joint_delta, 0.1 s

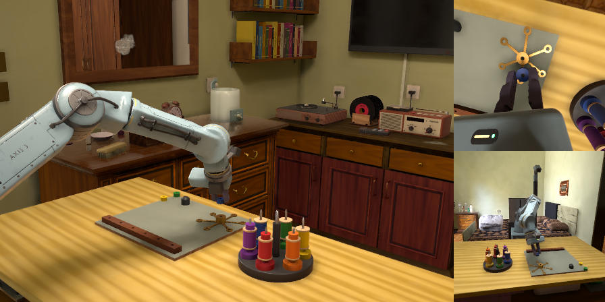R joints -16 60 -39 64 49 57 101, 804 24 92, 46 20 -87, 44 -90 2, 21. Torso joints 528. Base. Camera -86 -806 527, 71 66 -25, 68 -73 1

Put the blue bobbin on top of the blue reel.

R538468509532487518449494
